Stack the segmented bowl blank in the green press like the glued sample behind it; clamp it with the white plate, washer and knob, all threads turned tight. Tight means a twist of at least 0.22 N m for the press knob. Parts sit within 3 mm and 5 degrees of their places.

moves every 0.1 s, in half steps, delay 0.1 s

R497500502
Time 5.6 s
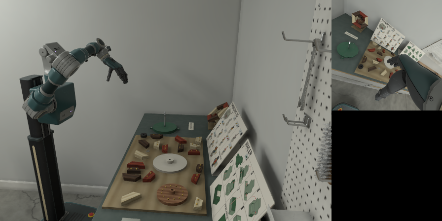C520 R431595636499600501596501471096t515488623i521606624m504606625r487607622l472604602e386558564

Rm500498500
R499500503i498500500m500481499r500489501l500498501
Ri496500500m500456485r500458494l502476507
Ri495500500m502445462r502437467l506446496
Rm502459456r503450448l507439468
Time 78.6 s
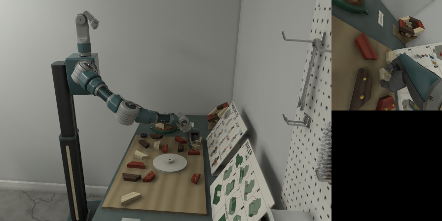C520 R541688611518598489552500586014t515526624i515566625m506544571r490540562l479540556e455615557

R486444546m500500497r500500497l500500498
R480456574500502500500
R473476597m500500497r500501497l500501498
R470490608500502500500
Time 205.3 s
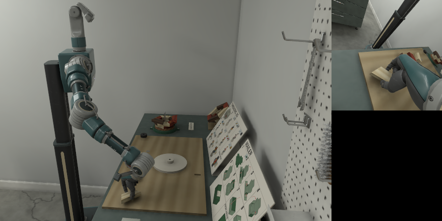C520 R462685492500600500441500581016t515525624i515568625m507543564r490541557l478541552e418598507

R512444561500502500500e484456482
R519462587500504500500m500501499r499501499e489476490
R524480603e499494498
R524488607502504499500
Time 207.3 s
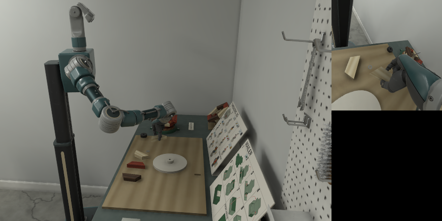C520 R491668599500600499453501588017t515525624i515568625m507545562r490542556l478542551e441612529

R521490607501504497500
R523490606501504497500e547506572
R523490606500504500500
R523490606500504500500
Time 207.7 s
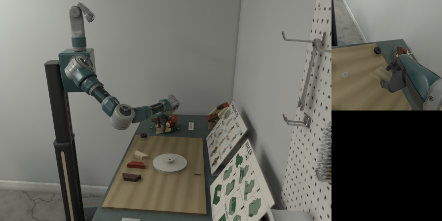C520 R496666622501600500455501589017t515525624i515568625m507545562r490542556l478542551e451616544

R521490607501504497500
R521490607501504497500
R522492604
R522492604500502500500
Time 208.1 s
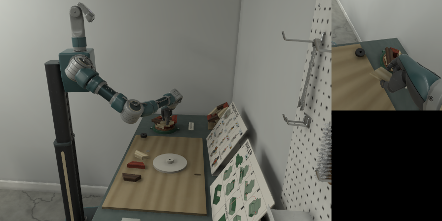C520 R502664645501600499458501591017t515525624i515568625m507545562r490542556l478542551e460616563

R519496594
R513500581501502497500
R507506561501502497500
R501512544
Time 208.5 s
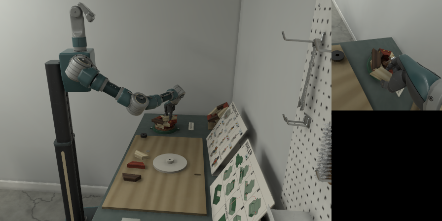C520 R507664664501600499459501591017t515525624i515568625m507545562r490542556l478542551e464613583

R498512527
hold
hold
hold
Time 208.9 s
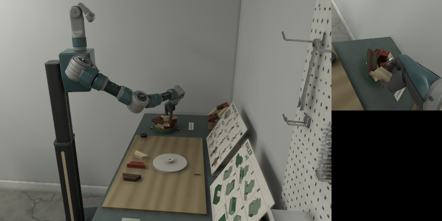C520 R507666669501600499459501591017t515525624i515568625m507545562r490542556l478542551e464613590

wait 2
R498500501
hold
R497500499
hold
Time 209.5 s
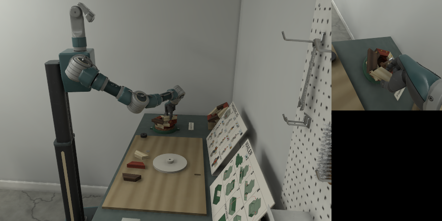C520 R507666668501600500459501591017t515525624i515568625m507545562r490542556l478542551e464613589

hold
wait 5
R495504503
R494508506499500503500
R494514506
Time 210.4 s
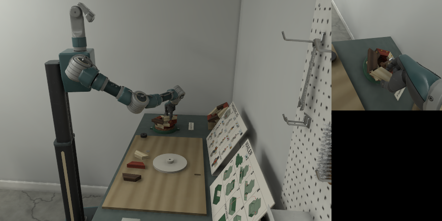C520 R507667668501600500459501591017t515525624i515568625m507545562r490542556l478542551e464613589

R495516503
R495516503
R496512505
R496508505
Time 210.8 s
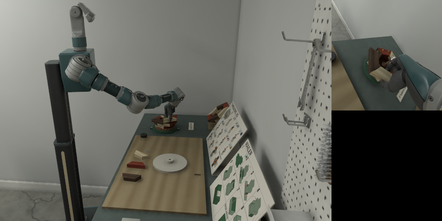C520 R507670669500600499459501591017t515525624i515568625m507545562r490542556l478542551e463614591

R497506502
R496506500
R496506500
R498506501
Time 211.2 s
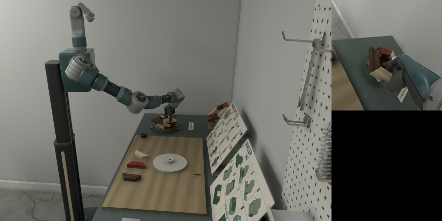C520 R506672669500600499459501591017t515525624i515568625m507545562r490542556l478542551e463614592

R498508501
R498506501
R498504501
hold
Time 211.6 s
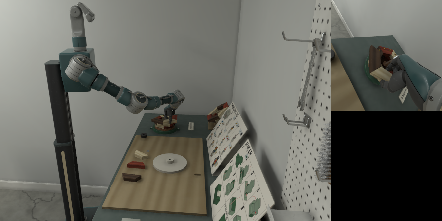C520 R506674669500600500459500591017t515525624i515568625m507545562r490542556l478542551e463615593

hold
Rt501508498i501492498
Rt500499500i500499500
Ri500501500
R497502499t500499500i500502500
Rt500498500i500502500
Rt500497500i500502500
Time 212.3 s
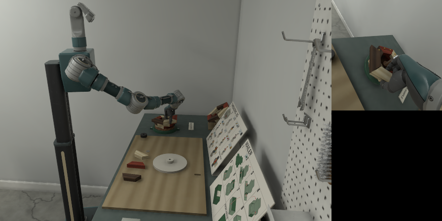C520 R507674669500600499459501591020t515523624i515570625m507545562r490542556l478542551e463615593

Rt500494500i500506500m500499504r500500503l500499501
Rm500498507r500499504l501497503
Rm500499508r501497504l501498505
Rm499500506r500499505l501499503
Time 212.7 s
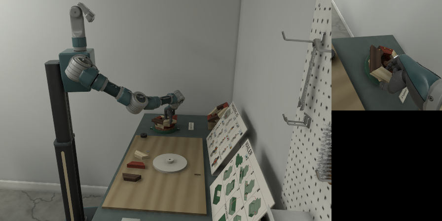C520 R506674669500600499459501591027t515518624i515576625m507544566r490542558l478540553e462615593

R497490499500502500500m499500505r500500504l500500502
R494476494r500501503l500500502
R484458489500504500500m500500502r500500502e508494464
R467444481498506501500r500500502l501500502
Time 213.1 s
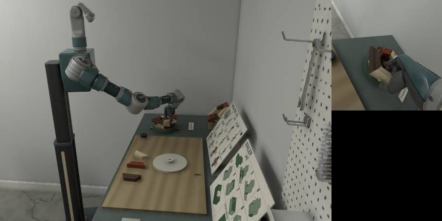C520 R506672669500600499460501592029t515517624i515577625m506543573r490541564l478539556e463615591

R447438472499506503500
R427442465499508503500l500500502
R419450454499510503500r500500501
R423458440499512506500l500500501
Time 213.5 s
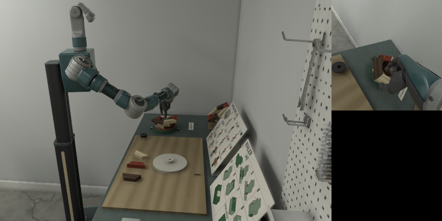C520 R496660663499600499465501594029t515516624i515577625m506544574r490541565l479539559e462616576

R433472426499514506500
R446488413499514506500
R459502403499512506500
R472512398499512506500
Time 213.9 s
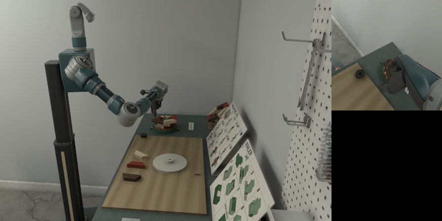C520 R481653647496600498474501597029t515516624i515577625m506544574r490541566l478539560e455618555

R479520398499512506500e448486405
R482522398499512506500e446478409
R482520398499514506500
R482520398499514506500
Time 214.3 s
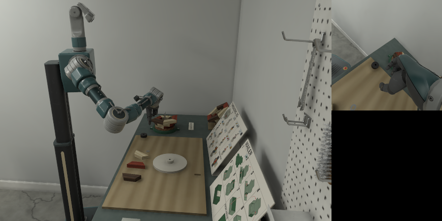C520 R476657624493600498484500599029t515516624i515577625m506544574r490541566l478539560e443615534

R481522397500512504500
R481522397499512503500
R482522398498512504500
R482522398499514506500
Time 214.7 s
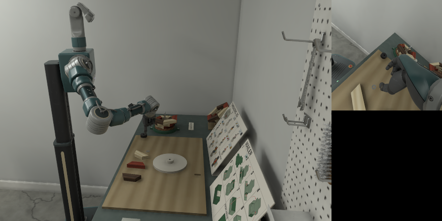C520 R471661601489599499494500600029t515516624i515577625m506544574r490541566l478539560e429608517

R482522398500514504500
R481520397499512503500
R481520397499512503500
R481522397500512504500
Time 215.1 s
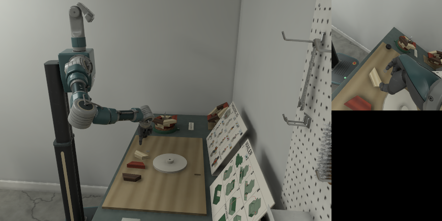C520 R467666578486599501504500600029t515516624i515577625m506544574r490541566l478539560e416595506

R482522398500510504500
R481522397498510504500
R481522397499510503500
R481524397499510503500
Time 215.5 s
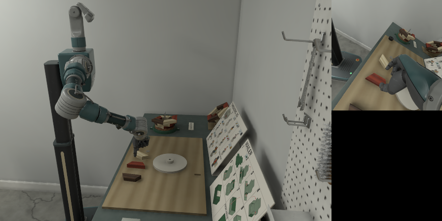C520 R463671555484599502512500599029t515516624i515577625m506544574r490541566l478539560e409582501

R481528406499508503500
R483532419499506503500
R487536442
R490536469498502501500
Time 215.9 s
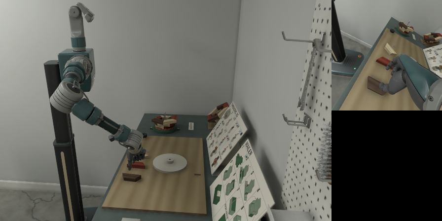C520 R460677535482598504519500598029t515516624i515577625m506544574r490541566l478539560e407577499

R494526487498502501500
R496510498
hold
hold
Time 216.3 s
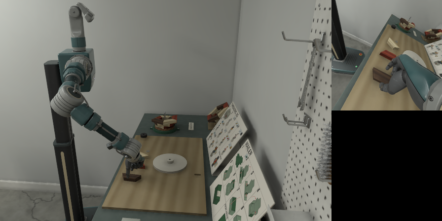C520 R459682530481598504520500598029t515516624i515577625m506544574r490541566l478539560e407581500

hold
R499512503t500505500i500495500
R500524504
R500526504i500495500
